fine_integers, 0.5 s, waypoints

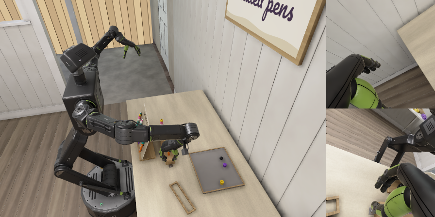R 438 -449 151, 0 1 -100, -93 36 0, 26, tips 15 26 124, 24 67 125, 6 67 125, -10 40 66, -21 39 60. L 339 431 348, 0 0 -100, -99 -10 0, 96, tips 15 12 123, 21 -106 124, 4 -106 125, -13 -107 122, -28 -104 102. Base. Camera 311 -1145 1035, 12 78 -62, 98 -19 -5
43763,-44879,15075,-17778,25827,60,2561,1458,2618,12385,2391,6677,12489,622,6680,12534,-975,4047,6641,-2092,3876,5971,33868,43098,34751,-23300,21053,-4,9600,1505,1201,12308,2110,-10568,12423,397,-10621,12530,-1254,-10690,12154,-2815,-10437,10222,0,0,0

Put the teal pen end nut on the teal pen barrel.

43268,-50889,13313,-22451,21974,-48,2578,1410,2625,12398,2393,6671,12491,632,6707,12534,-982,4046,6496,-2066,3869,5975,33891,43194,34726,-23296,21049,-21,9600,1503,1195,12310,2112,-10563,12425,395,-10616,12531,-1257,-10692,12153,-2817,-10435,10223,-30,82,2
